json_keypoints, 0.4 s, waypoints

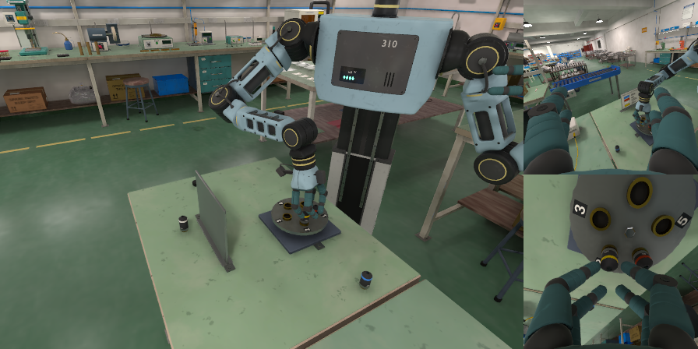R 335 -44 94, 4 26 -96, -99 15 0, 26, tips 19 -21 131, 19 21 131, -19 15 129, -19 -14 129. L 309 290 476, 49 -87 -7, -87 -48 -16, 112, tips 19 66 131, 19 -66 131, -19 -66 131, -19 66 131. Base. Camera 975 134 596, -76 -40 -51, -47 88 2
{"right": {"points": [329.8, -75.3, 210.0, 357.4, -47.6, 94.3, 311.8, -40.5, 94.3], "thumb": [19.1, -21.2, 130.7], "index": [18.6, 21.1, 131.0], "middle": [-18.6, 14.5, 129.1], "ring": [-18.6, -13.6, 128.6]}, "left": {"points": [250.5, 394.3, 484.5, 252.3, 258.7, 465.7, 366.2, 321.3, 486.6], "thumb": [18.6, 66.1, 131.0], "index": [18.6, -66.2, 131.0], "middle": [-18.6, -66.2, 131.0], "ring": [-18.6, 66.1, 131.0]}, "base": [0.0, 0.0, 0.000]}

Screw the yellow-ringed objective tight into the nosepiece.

{"right": {"points": [344.4, -70.5, 210.9, 334.9, -31.6, 95.3, 304.3, -67.9, 95.3], "thumb": [19.1, -22.2, 130.7], "index": [18.6, 21.3, 130.9], "middle": [-18.6, 22.0, 130.7], "ring": [-18.6, -21.5, 131.2]}, "left": {"points": [250.6, 394.6, 484.4, 252.4, 259.0, 465.5, 366.4, 321.5, 486.5]}, "base": [-0.1, 0.0, 0.000]}
